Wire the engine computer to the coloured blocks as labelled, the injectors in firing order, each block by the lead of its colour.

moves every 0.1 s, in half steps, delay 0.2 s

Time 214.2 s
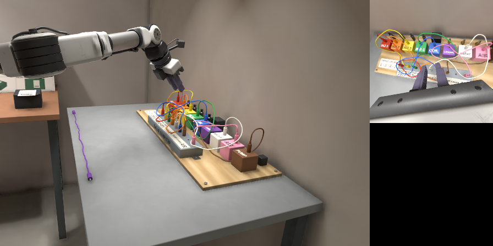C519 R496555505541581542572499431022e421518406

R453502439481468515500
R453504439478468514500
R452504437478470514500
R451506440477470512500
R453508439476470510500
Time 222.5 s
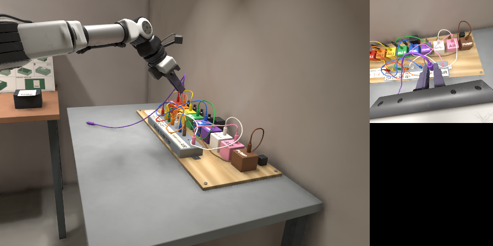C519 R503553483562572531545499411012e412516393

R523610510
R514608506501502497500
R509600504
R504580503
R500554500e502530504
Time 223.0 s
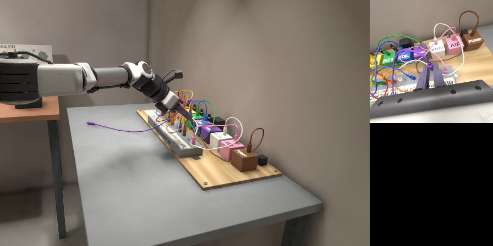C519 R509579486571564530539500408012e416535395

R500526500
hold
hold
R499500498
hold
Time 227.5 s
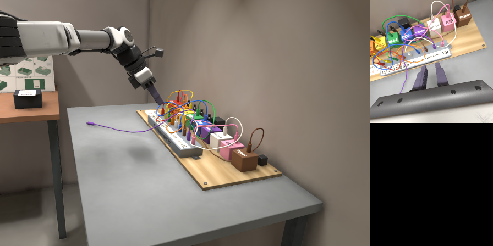C519 R480560485548586515529500404022e412507397

R427494551491514539500e538496561
R426498552493514538500e543516561
R425502555493514538500e541518562
R425504555494516537500e534510561
R424506557494516537500
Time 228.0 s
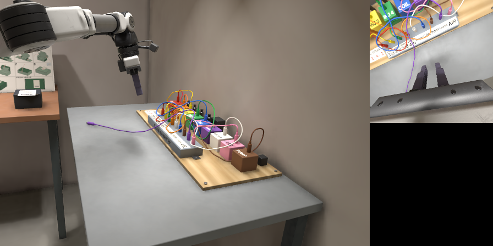C519 R461558498518598504517501402022e421506412

R424508557497518538500
R423508560497518538500
R422512558499518537500
R421516561501520536500
R420522562502520535500
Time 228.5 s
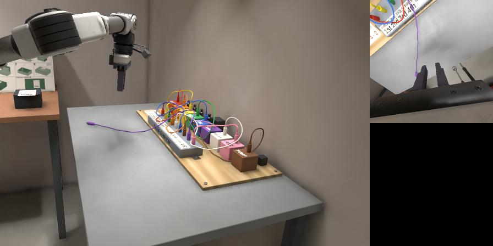C519 R441560513486599500502500400022e428509427

R421526561502520535500
R423536560504522534500
R425546559506524533500
R427558556508524532500
R435570549509524531500
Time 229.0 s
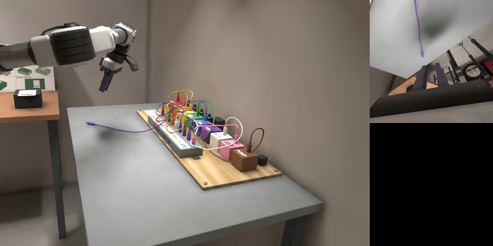C519 R421567529457590508483500401022e433520436

R449584540508522525500
R464592530507516519500
R480582517504510512500e500566500
R492562506e499546503
R498532501e498524496
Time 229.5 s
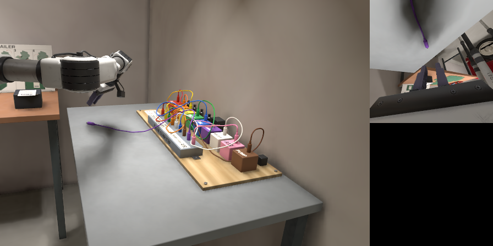C519 R407587540441577522466501406022e434538437

R500510500e499508498
hold
hold
R500500500
R500502500
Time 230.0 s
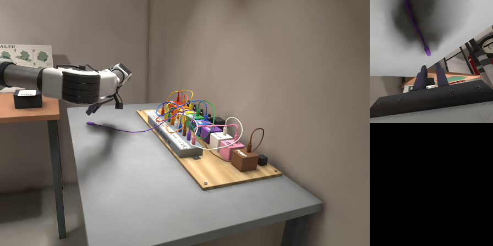C519 R407593540440577523465500406022e434541437

R498518501500498500500
R498534501
R497542499500496500500
R499540498
R500534500
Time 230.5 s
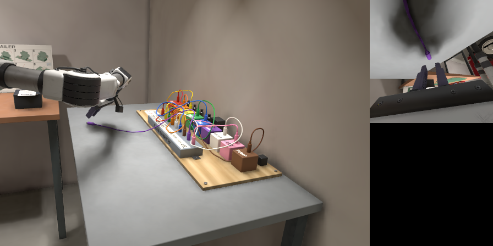C519 R406599540440577522466500406022e434544438

R500528500
R500520500
R500516500
hold
hold
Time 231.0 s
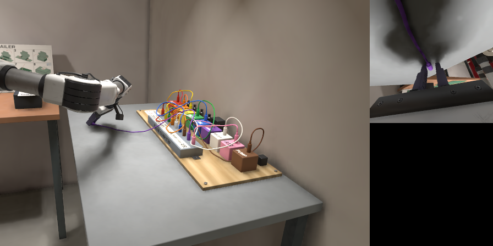C519 R406606540440577522467501406022e434547439

R500502500500500500478
hold
hold
hold
hold
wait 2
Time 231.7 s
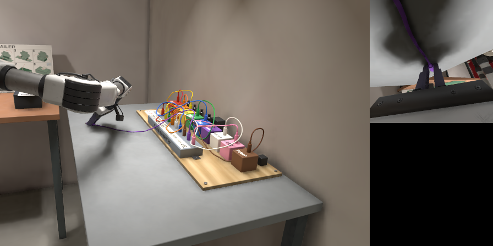C519 R406606540440577521467500406011e433547439

hold
R501480497
R503456492
R509426482500498496500
R514410470497496490500
R516400462494496485500
R516400458493494479500
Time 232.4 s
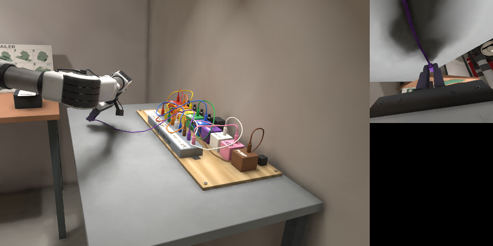C519 R408593537442579521468501405011e434539435

R519400454491490473500
R523402452491488469500e483406480
R531408446490488467500e477414473
R538416438491490466500e472424467
R546426431492488468500
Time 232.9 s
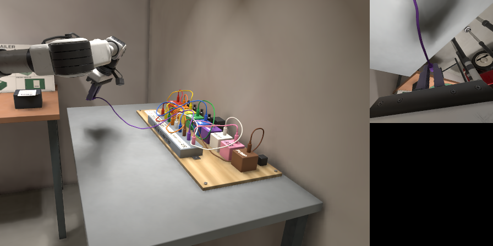C519 R413567525462592511475501403011e430515428

R555436429493488470500
R562450425493488470500
R568460422495488469500
R570470418495488469500
R575478418495488469500
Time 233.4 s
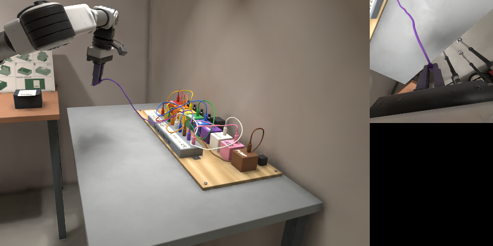C519 R426553508486599503485501401011e421502415

R577486422496488471500
R580490425498488470500
R588494430498488470500
R592494439498486470500
R599494453500486470500
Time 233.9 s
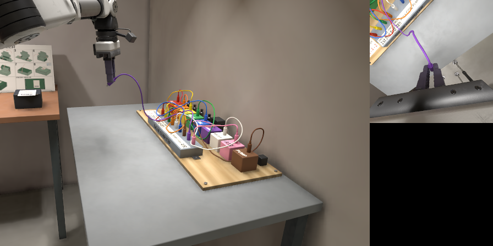C519 R446548487513599500496501400011e411500400

R604494466501486472500
R610494486501486472500
R610496504503486471500
R609498523503486471500e526522520
R606498535504486473500e533526528
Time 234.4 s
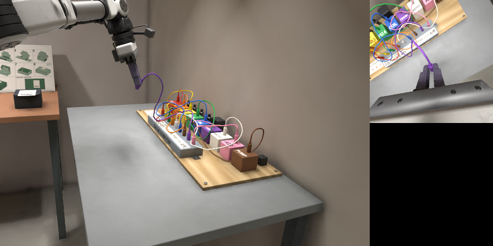C519 R472546478536593503509500400011e410504397

R604498548504486473500
R601500556507484474500
R598502559507484474500
R597504560508484476500
R597506560508484476500
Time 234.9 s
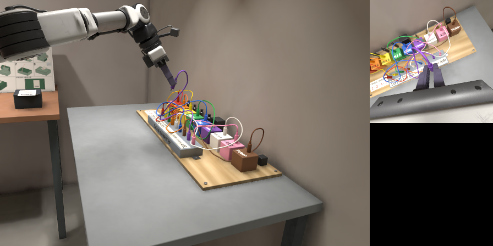C519 R499546488555582512522500402011e419511406

R598508559508484476500
R598516555509484478500
R595524552508486480500
R584548544508490485500
R568572539506492490500
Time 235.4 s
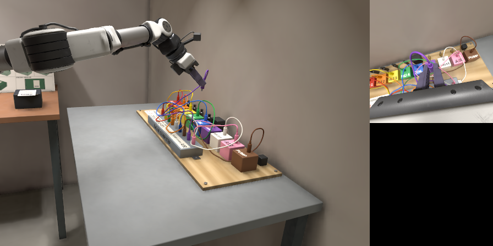C519 R524548501568569525535499406011e428520419

R548594527
R530604518
R515606512
R506598508
R502574504
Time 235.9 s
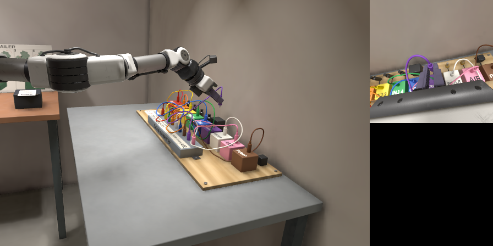C519 R538569507571564530539500408011e432534427

R499548503
R499524503
hold
hold
hold
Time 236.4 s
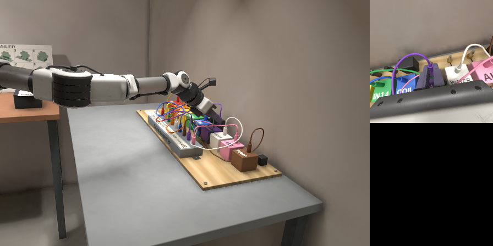C519 R538583508571564530539500408011e432541428

R493502499
R485506501
R476506501
R469504500
R461500498
R455500496
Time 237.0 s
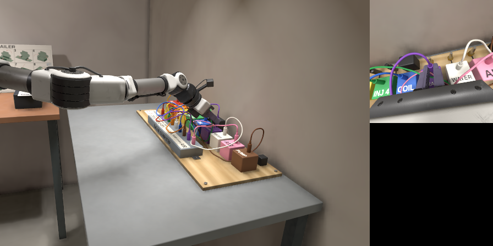C519 R535584509571564530539500408011e431541425

R454500494
R463500494
R487498498
R511498503e506488511
R532498506e511488526
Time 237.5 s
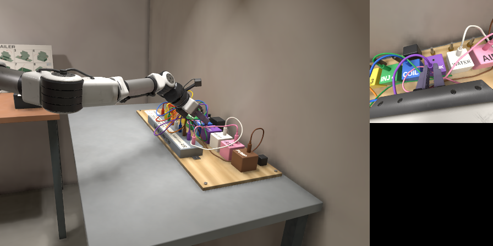C519 R525584507571564530539500408011e429541418

R543496509
R540496508
R528500506
R514500502
R505500502
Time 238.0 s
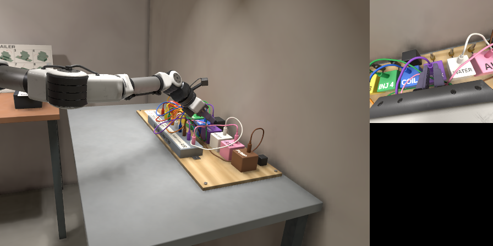C519 R533584509570564530539500408011e431540425

hold
hold
R500502500
R500504500
R501506502
R500510500
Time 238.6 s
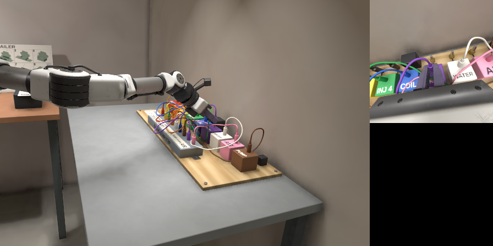C519 R534584509571564530539500408011e431540426

R500514500
R500516500
R500520500
R500528500
R500532500
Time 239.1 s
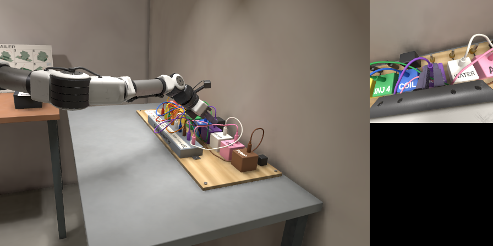C519 R534586509571563530539500408011e431542426

R500538500
R500534500
hold
hold
R500522500
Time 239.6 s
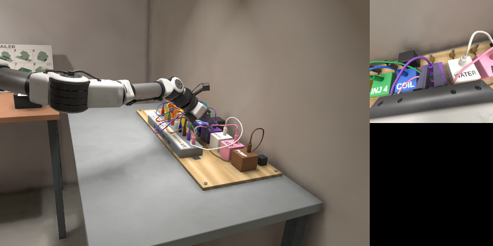C519 R534587509573562531539500408011e431543426

R500512500
R500504500
R500498500497500504510
R500496500
hold
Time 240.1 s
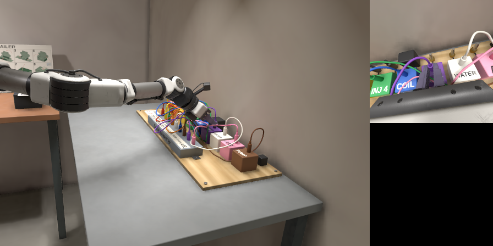C519 R534587509571564530539499408011e431542426

hold
R497498499
R483484493
R465464484
R450438478
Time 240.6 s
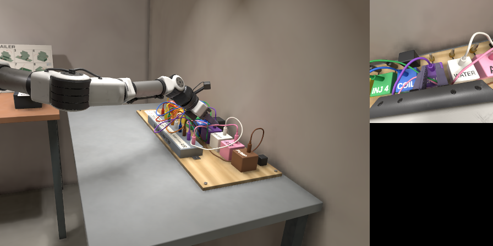C519 R533586509571564530539499408021e431541425

R442420476
R442408476
R445402477500500500540e475438452
R447400476501500502540
R445402477501500502540
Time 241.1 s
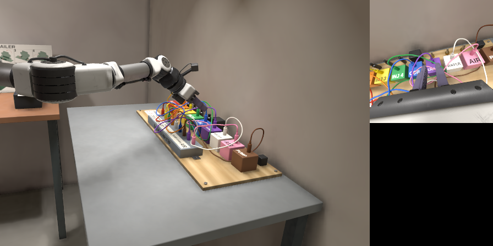C519 R519566503571564530539499408021e426530412

R440410475500500500540
R436420472500500500540
R441438474500500500535
R453458479
R474480489
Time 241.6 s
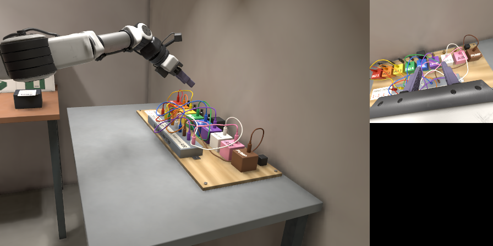C519 R504544496571563530539500408061e418518401

hold
R500500500
hold
hold
hold
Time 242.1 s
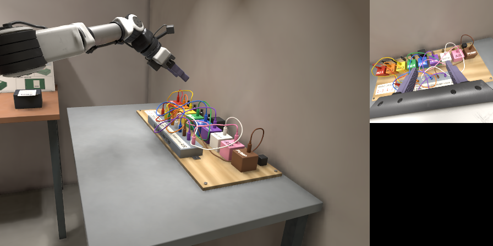C519 R501541495571564530539500408070e416516399

hold
hold
hold
hold
hold
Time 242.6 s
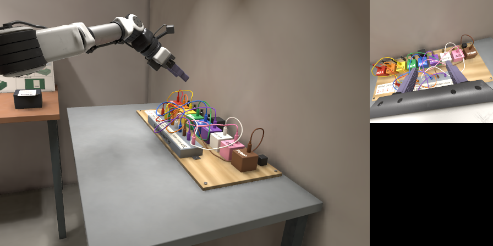C519 R501541495571564530539500408070e416516399

done
